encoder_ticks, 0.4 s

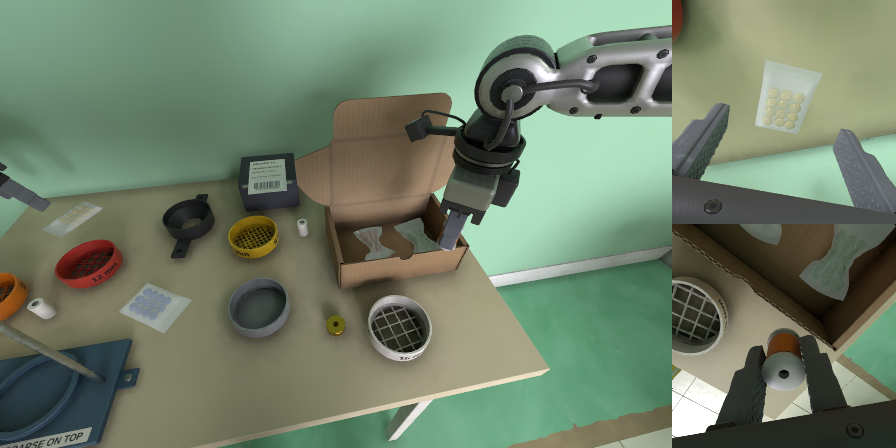R joints 113 42 -112 111 -76 79 3, 406 -159 126, -1 0 -100, 88 -47 -1, 27. L joints 105 66 -119 50 114 -70 -41, 504 577 98, 26 -9 -96, 34 94 1, 82. Torso joints 351. Base. Head 1 45. Camera 121 2 426, 70 1 -71, 2 -100 0
3328,2524,778,3313,1181,2944,2076,27,3243,2802,699,2622,3348,1253,1587,82,351,0,0,2048,2061,2562

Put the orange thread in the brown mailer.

3260,2410,830,3148,1173,2963,1654,24,3243,2802,699,2622,3348,1252,1587,82,351,0,0,2048,2063,2561
